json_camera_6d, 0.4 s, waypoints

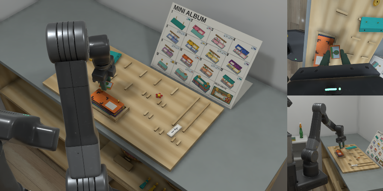R -150 -49 1458, 2 55 83, 32 -79 52, 33. Camera 1145, 0 -68 -74
{"arm": {"position": [-0.150, -0.049, 1.458], "rotation": [-0.948, -0.256, 0.190, 0.318, -0.794, 0.518], "gripper": 0.033}}

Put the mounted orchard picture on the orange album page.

{"arm": {"position": [-0.175, -0.009, 1.447], "rotation": [-0.783, -0.522, 0.337, 0.621, -0.675, 0.398], "gripper": 0.028}}
